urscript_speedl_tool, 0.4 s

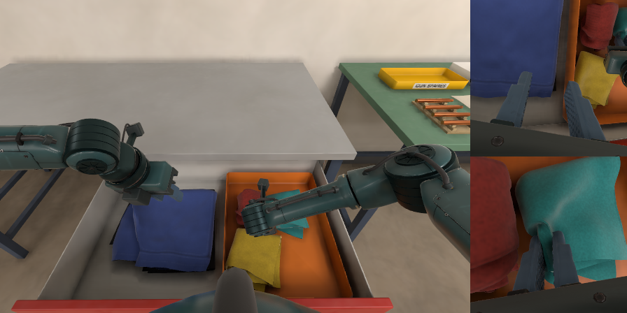R 113 602 380, 31 78 54, 93 -37 1, 10. L -144 394 299, 24 92 30, 97 -19 -17, 36. Base. Head 0 43. Camera 640, 0 68 73, 100 0 0

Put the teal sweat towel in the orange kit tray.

speedl(in_tool([0.001, 0.004, -0.002, -0.01, -0.01, 0.00]), a=5) # right
rq_move(184) # right
speedl(in_tool([0.000, 0.000, 0.000, 0.00, 0.00, 0.00]), a=5) # left
rq_move(171) # left
set_base([0.000, 0.000, 0.000])
set_head([0.00, 0.00])
